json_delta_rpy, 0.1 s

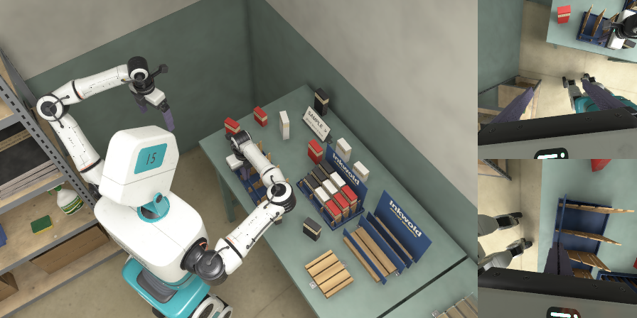R 483 -4 85, 0 0 -100, 92 -38 0, 2. L 347 270 412, 0 0 -100, 0 -100 0, 128. Base. Camera -188 -675 1716, 37 39 -84, 62 -78 -8

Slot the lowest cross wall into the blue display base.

{"right": {"position": {"x": 0.3, "y": 0.0, "z": -3.7}, "grip": 0.00}}
